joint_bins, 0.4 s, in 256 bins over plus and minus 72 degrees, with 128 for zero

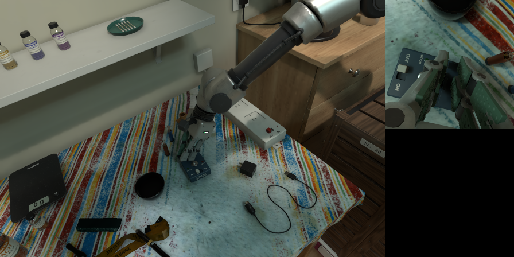R joints -70 60 66 16 25 -27, 572 683 56, 5 50 -87, 99 -10 0, 16. Camera 105 858 663, 64 -29 -71, -52 -84 -13

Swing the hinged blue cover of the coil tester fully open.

128 128 128 128 128 128 0
